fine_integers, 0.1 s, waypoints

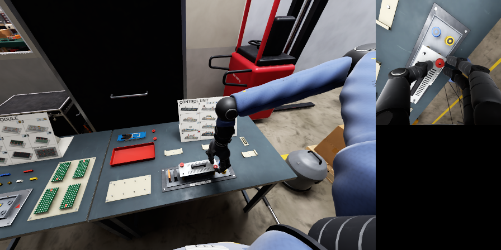R 497 -248 112, -1 0 -100, -89 -45 0, 27, tips 0 -24 177, 15 28 179, -15 23 178. Base. Head -12 43. Camera 137 -24 778, 71 -14 -68, -20 -98 0
49739,-24791,11210,26784,-16412,-89,2656,0,-2353,17660,1517,2835,17905,-1517,2271,17799,0,0,0,-2015,7494

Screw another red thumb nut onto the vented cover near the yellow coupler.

49535,-24668,11781,30612,-6967,-95,2074,0,-2242,17660,1517,2171,17769,-1517,2071,17699,0,5,0,-2035,7497
